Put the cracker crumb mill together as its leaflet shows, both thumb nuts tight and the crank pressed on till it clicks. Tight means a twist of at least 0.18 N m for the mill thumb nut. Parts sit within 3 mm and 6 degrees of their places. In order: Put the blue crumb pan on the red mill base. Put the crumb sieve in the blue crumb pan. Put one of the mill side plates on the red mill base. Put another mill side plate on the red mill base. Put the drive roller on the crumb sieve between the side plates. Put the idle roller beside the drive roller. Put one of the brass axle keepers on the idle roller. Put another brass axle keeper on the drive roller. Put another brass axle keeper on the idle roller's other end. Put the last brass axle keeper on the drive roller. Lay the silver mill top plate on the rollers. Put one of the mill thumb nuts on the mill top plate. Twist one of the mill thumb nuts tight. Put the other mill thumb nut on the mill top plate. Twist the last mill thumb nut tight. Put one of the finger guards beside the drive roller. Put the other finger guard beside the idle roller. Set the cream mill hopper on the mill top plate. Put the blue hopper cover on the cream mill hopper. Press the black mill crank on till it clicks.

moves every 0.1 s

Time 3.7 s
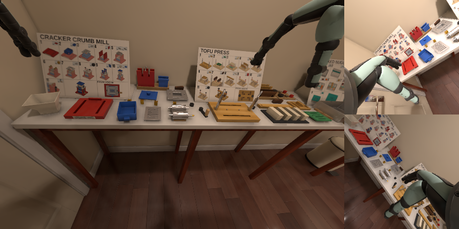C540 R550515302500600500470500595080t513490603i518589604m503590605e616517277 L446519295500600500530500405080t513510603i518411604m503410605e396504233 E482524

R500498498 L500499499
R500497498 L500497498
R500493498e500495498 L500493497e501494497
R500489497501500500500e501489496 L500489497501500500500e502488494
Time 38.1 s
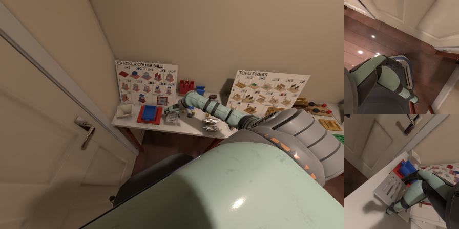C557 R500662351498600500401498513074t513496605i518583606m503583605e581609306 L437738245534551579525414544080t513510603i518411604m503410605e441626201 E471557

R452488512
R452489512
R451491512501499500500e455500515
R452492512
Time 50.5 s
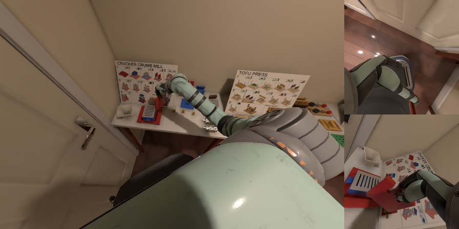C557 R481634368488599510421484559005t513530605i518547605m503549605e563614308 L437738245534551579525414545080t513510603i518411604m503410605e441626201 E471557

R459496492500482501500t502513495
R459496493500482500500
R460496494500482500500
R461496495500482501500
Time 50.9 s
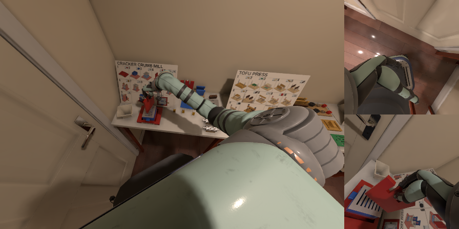C557 R464633365486599506407485535005t513530604i518547605m503549605e553609316 L437738245534551579525414545080t513510603i518411604m503410605e441626201 E471557

R463497495500482501500
R466499495500482500500
R473506495500485500500
R482514496500490501500
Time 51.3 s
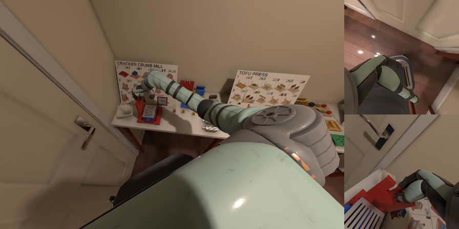C557 R450636363485599502402485511005t513530604i518547605m503549605e541603321 L437738245534551579525414545080t513510603i518411604m503410605e441626201 E471557

R491521497500495501500
R498525498
R501521499
R502514499
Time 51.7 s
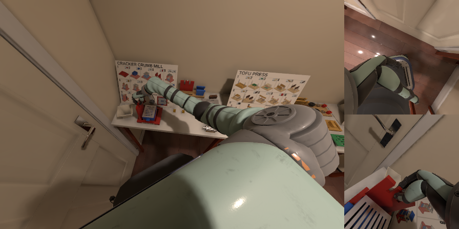C557 R449647363485599501402485509005t513530604i518547605m503549605e537604319 L437738245534551579525414544080t513510603i518411604m503410605e441626201 E471557

hold
R501499499
hold
hold
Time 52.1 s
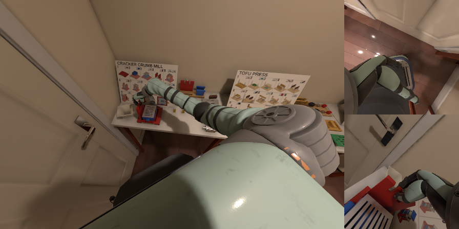C557 R449648363485599502402485509005t513530604i518547605m503549605e537605319 L437738245534551579525414544080t513510603i518411604m503410605e441626201 E471557

R503499498501501500500
R505500498502503499500
R506500498503503499500
R505500498503502499500
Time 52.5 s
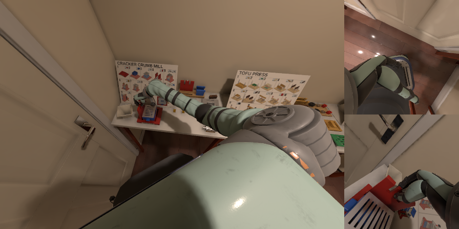C557 R451649362486599505402485512005t513530604i518547605m503549605e539606318 L437738245534551579525414544080t513510603i518411604m503410605e441626201 E471557

R503500499
R501500499500501500500
R500500499
R500499499
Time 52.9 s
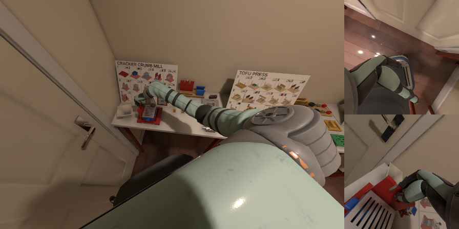C557 R451650362486599506402486513005t513530604i518547605m503548605e539607317 L437738245534551579525414545080t513510603i518411604m503410605e441626201 E471557

R501498499
hold
hold
hold
R500501499
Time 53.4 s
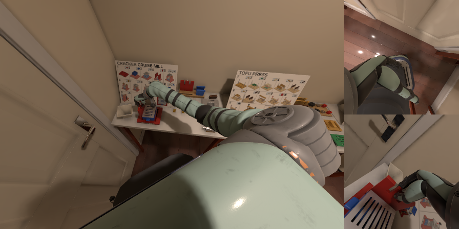C557 R451650362486599506402486513005t513530604i518547605m503548605e539607317 L437738245534551579525414544080t513510603i518411604m503410605e441626201 E471557

R500504499
R501503499
R501502499t501510497i499494499m501497499
Rt500504499i500498500m500499500
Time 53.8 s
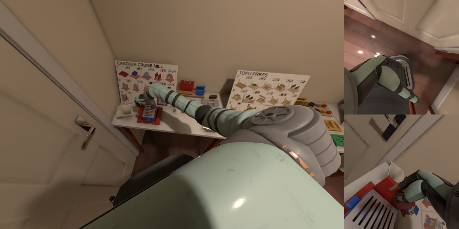C557 R451653362486599506402486513006t513530604i518548605m503549605e539607316 L437738245534551579525414545080t513510603i518411604m503410605e441626201 E471557

R501498499t500499500i500501500m500501500
Rt500499500i500501499
Rt500498500i500502500m500502500
Rt500498500i500502500m500503500
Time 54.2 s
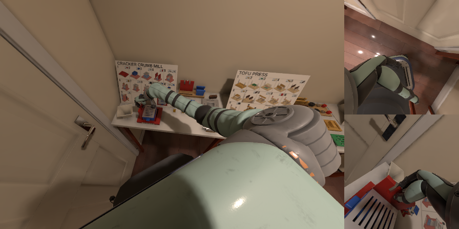C557 R451653363486599506402486513009t513528605i518549605m503550605e538607317 L437738245534551579525414544080t513510603i518411604m503410605e441626201 E471557

Rt500496500i500505500m500505500
hold
hold
Ri499502500
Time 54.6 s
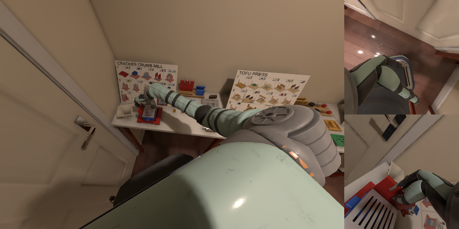C557 R451653363486599506402486513018t512524605i518555605m503555605e538607317 L437738245534551579525414544080t513510603i518411604m503410605e441626201 E471557

hold
hold
R501493499
R502487499
R504481499
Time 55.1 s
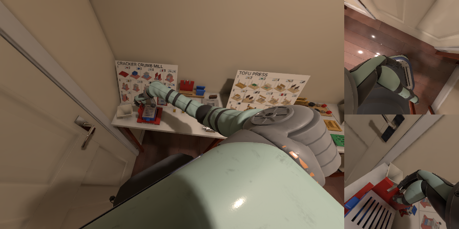C557 R451649362486599506402486513018t512524605i517555605m503555605e539607317 L437738245534551579525414544080t513510603i518411604m503410605e441626201 E471557

R506477499500501500500e507501501
R511479502500504501500
R517484504500508502500
R525486507500511502500
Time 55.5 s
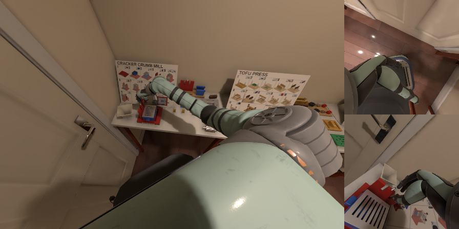C557 R457641364485599507404484522018t512524605i517555605m503555605e545608317 L437738245534551579525414544080t513510603i518411604m503410605e441626200 E471557

R532489510500514503500
R536492511501516504500
R538494511502516504500
R539495511502516504500
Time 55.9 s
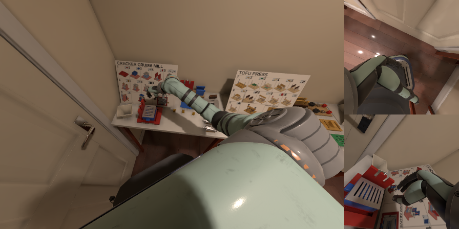C557 R473638370482597513413478544018t512524605i517555605m503555605e557612312 L437738245534551579525414544080t513510603i518411604m503410605e441626200 E471557

R539496511502517504500
R538497512502517504500e518510479
R538497513503516504500e515509479
R536498515503516504500
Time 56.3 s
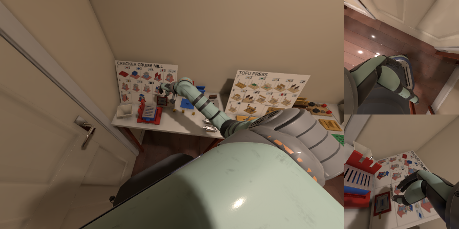C557 R490637376480596521428471563018t512524605i517555605m503555605e566616303 L437738245534551579525414544080t513510603i518411604m503410605e441626201 E471557

R535499516503517504500
R533500517504517503500
R531500519504517503500
R529500521504517503500
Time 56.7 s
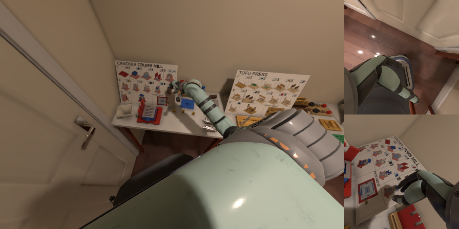C557 R505637385481593531449463578018t513524605i517555605m503555605e569619297 L437738245534551579525414544080t513510603i518411604m503410605e441626201 E471557

R528501522504517502500
R526501524504517502500
R524501526504517502500
R522502528504517501500
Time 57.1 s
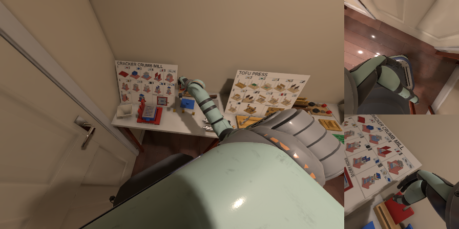C557 R517638396486590540471457586018t513524605i517555605m503555605e565620295 L437738245534551579525414544080t513510603i518411604m503410605e441626201 E471557

R520502529504518500500
R518503529504518500500
R516504529504517500500e476496513
R513504528503516500500e481493517
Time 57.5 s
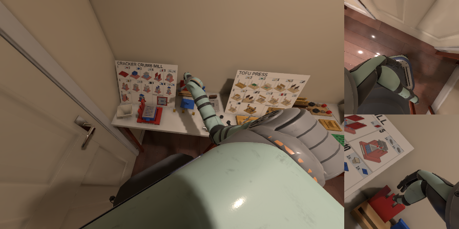C557 R526640410497588547494453588018t513524605i517555605m503555605e555620299 L437738245534551579525414544080t513510603i518411604m503410605e441626201 E471557

R511504526503514500500e480491518
R508504521502511500500e485491516
R505504516501509499500e491492514
R503505511501506499500e493494511
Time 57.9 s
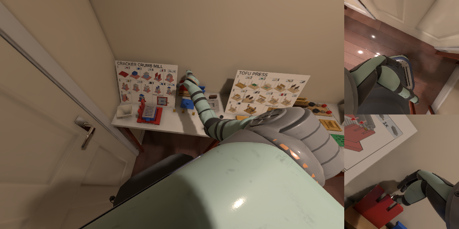C557 R529642419505587549508451587018t513524605i517555605m503555605e549616306 L437738245534551579525414545080t513510603i518411604m503410605e441626201 E471557

R502505506501504500500e494496506
hold
R500499500
hold
hold
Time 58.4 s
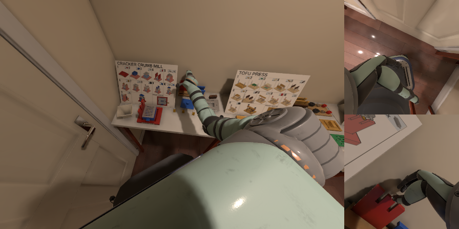C557 R530644420506587550511450586018t513524605i517555605m503555605e548615308 L437738245534551579525414544080t513510603i518411604m503410605e441626201 E471557

R499504499
R499509500500500499500m501501500
R499513500
R500516499m500501500
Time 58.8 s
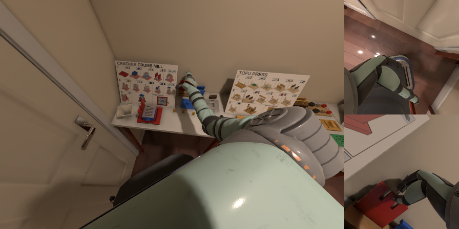C557 R530648420507587550510450586018t513524605i517555605m504554605e547615308 L437738245534551579525414544080t513510603i518411604m503410605e441626201 E471557

R500514500
R500511500
Rm500501501
R501501499
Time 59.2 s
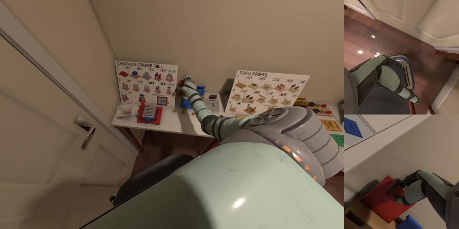C557 R529653420507586550510450586018t513524605i517555605m503554605e546614309 L437738245534551579525414544080t513510603i518411604m503410605e441626201 E471557

Rm500502501
R500499500t500506500i500495500m500495500
hold
Rt500506500i500495500m500494500
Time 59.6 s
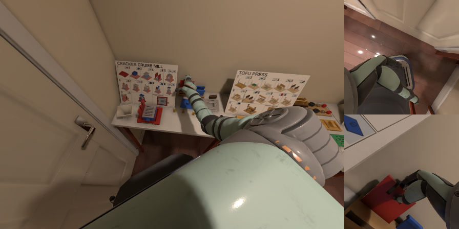C557 R529653420507587550510450586012t513527605i517552605m503552606e546614309 L437738245534551579525414544080t513510603i518411604m503410605e441626201 E471557

Rt500504500i500495500m500494500
Rt500504499i500498499m500499499
Rt501509497i500496498m500498498
Rt501513495i500494497m500497497
Rt501513495i500493497
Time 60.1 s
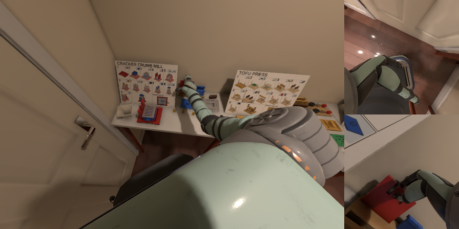C557 R529654420507587549510450586008t513530604i518550605m503550605e546614309 L437738245534551579525414544080t513510603i518411604m503410605e441626201 E471557

Ri499492498m500495498
hold
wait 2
R501493499
R501487499
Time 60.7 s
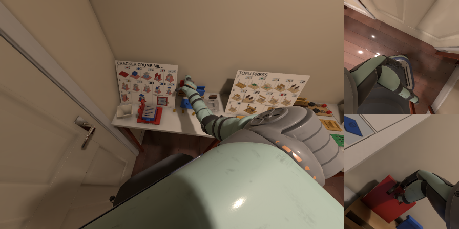C557 R530653420506587549510450586007t512529604i517549605m503550605e546614308 L437738245534551579525414545080t513510603i518411604m503410605e441626201 E471557

R500484496499500500500
R499481492497500501500
R499478486494499501500
R500477481492496501500
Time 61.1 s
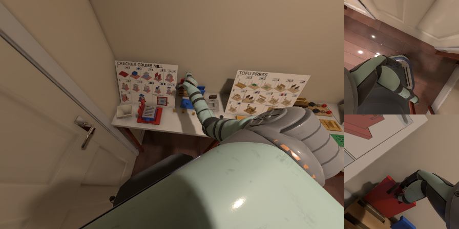C557 R529646417505589545510455589006t512530604i517548605m503549605e547616306 L437738245534551579525414545080t513510603i518411604m503410605e441626201 E471557

R503478477493490500500
R505479475496485500500
R503483474497483500500
R500486474497482500500
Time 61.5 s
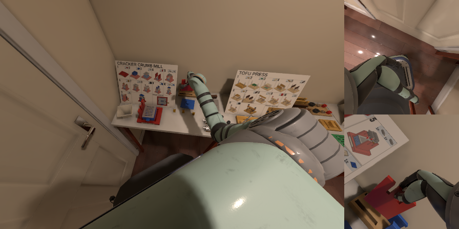C557 R530638406498593538492462592006t513530604i517549605m503549605e558619300 L437738245534551579525414544080t513510603i518411604m503410605e441626201 E471557

R496488474497481500500e537498492
R493490474497481500500
R490491475497482499500
R488492476497482499500
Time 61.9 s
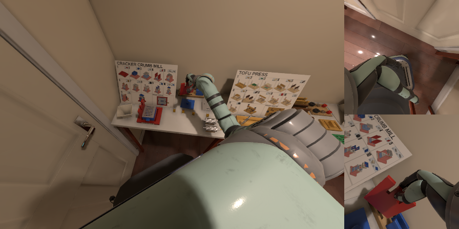C557 R527634395489594532466466588006t513530604i517549605m503549605e572618297 L437738245534551579525414544080t513510603i518411604m503410605e441626201 E471557

R485493476497482499500
R483493476497482499500
R480493477497482499500
R478494477497482499500
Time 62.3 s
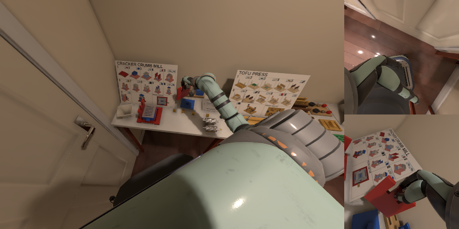C557 R519632385483596525443470577006t513530604i517549605m503549605e580614298 L437738245534551579525414544080t513510603i518411604m503410605e441626201 E471557

R476495478497482499500
R474495479497482498500
R472495479497482498500
R470496480498482498500
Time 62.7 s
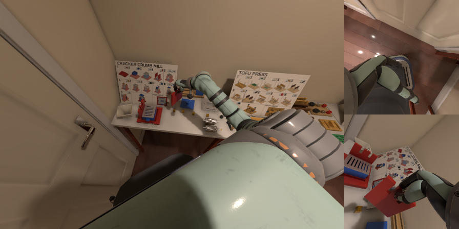C557 R508631375481597516423475559006t513530604i517549605m503549605e582611302 L437738245534551579525414544080t513510603i518411604m503410605e441626201 E471557

R468497481498482498500e490496515
R467497482498482498500e485496516
R465497483498482498500e483496517
R464498484499482497500
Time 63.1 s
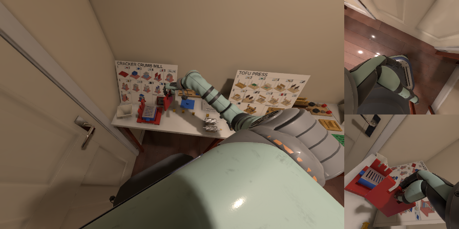C557 R493631366481598508409480536006t513530604i517549605m503549605e576609309 L437738245534551579525414544080t513510603i518411604m503410605e441626201 E471557

R464500485499482497500
R465502486499483498500
R470509489499486498500
R479516492500490499500
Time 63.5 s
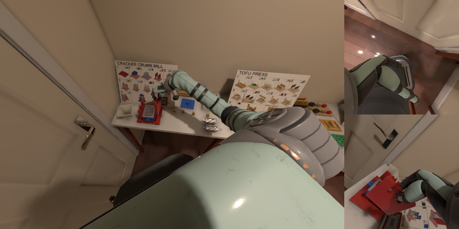C557 R479634360484599502402484512006t513530604i517549605m503549605e565607316 L437738245534551579525414545080t513510603i518411604m503410605e441626200 E471557

R489523495500495500500
R498526498
R501521499
R501513499t500511497i500493497e496506492
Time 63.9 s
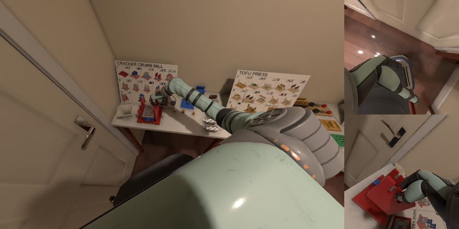C557 R476645359484599501402484508006t513530604i517549605m503549605e561610314 L437738245534551579525414545080t513510603i518411604m503410605e441626200 E471557

R501506499
hold
hold
hold
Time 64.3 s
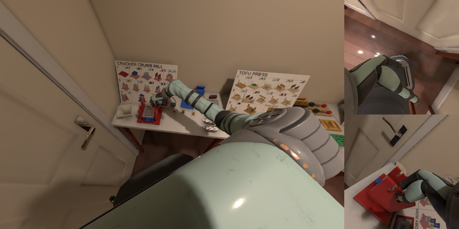C557 R476648359484599502402484508006t512530604i517548605m503549605e561611312 L437738245534551579525414545080t513510603i518411604m503410605e441626201 E471557

R497498499501501499500
R495499499501503498500
R495500499501504498500
R495500499501503499500
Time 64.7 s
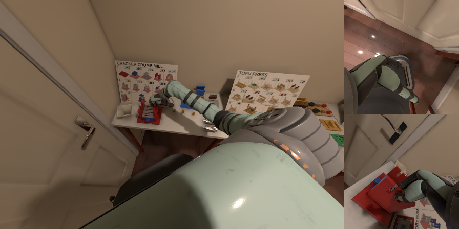C557 R474649360487599503402487511006t512530604i517548605m503549605e559612312 L437738245534551579525414545080t513510603i518411604m503410605e441626201 E471557

R497500499
R500500499
R501500499
R501500499
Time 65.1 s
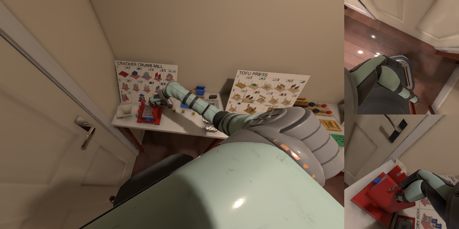C557 R473650360487599504402487512006t512530604i517548605m503549605e558612312 L437738245534551579525414544080t513510603i518411604m503410605e441626201 E471557

hold
R500498499
hold
hold
R500501499
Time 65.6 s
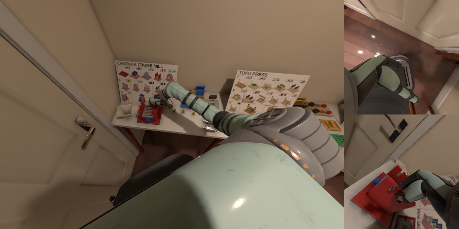C557 R473650360487599504402487512006t512530604i517548605m503549605e558612312 L437738245534551579525414544080t513510603i518411604m503410605e441626201 E471557

R500504499
R501504499
R500502499t501509497i500495498m501497499
R500501499t500503499i500498499m500499499
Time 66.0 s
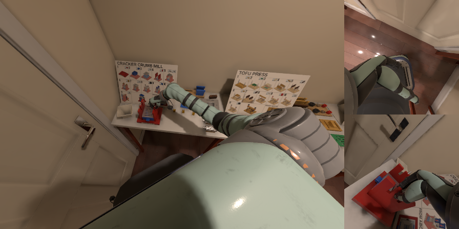C557 R473652359487599504402487512006t512530604i517548605m503549605e558613311 L437738245534551579525414545080t513510603i518411604m503410605e441626201 E471557

Rt500499500i500501500m500501500
Rt500499500i500501500
Rt500498500i500502500m500502500
Rt500498500i500502500m500503500
Rt500493500i500506500m500506500
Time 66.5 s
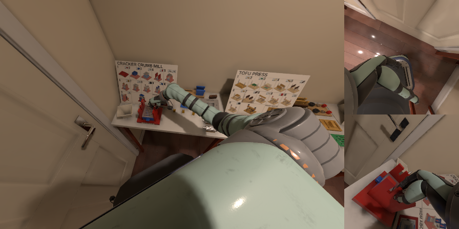C557 R473652359487599504402487512012t512527605i517551605m503552605e558613311 L437738245534551579525414544080t513510603i518411604m503410605e441626201 E471557

Rt501494500
Rt501496500
hold
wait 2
R501493499
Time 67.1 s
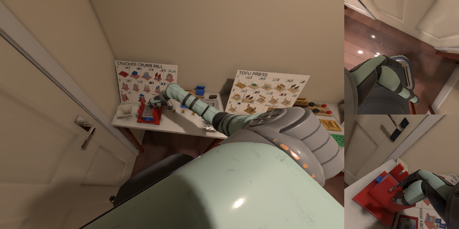C557 R473652359487599504402487512021t512522605i517556605m503556605e558613311 L437738245534551579525414544080t513510603i518411604m503410605e441626201 E471557

R502486499t500497500i500503501m500503500
R503480499t500492500i500509501m500508500
R505476499500502500500t500488500i500512500m500512500
R513476498500506499500
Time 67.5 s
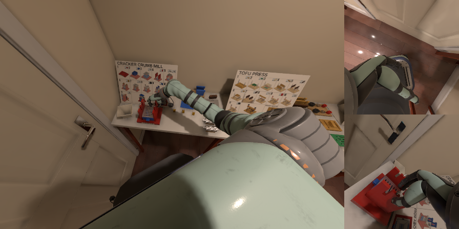C557 R475645359487599504402487514035t512516605i517563606m503563605e561611313 L437738245534551579525414544080t513510603i518411604m503410605e441626201 E471557

R522479497500510499500
R530487497499514499500
R535494496499516499500e525507480
R536499494499517499500
